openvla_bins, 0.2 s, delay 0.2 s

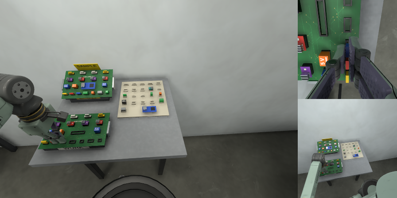R -334 145 498, 0 69 72, 6 72 -69, 5. Base. Camera 529, 0 -69 -72

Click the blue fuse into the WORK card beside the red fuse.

128 132 132 128 128 128 0 128 128 128
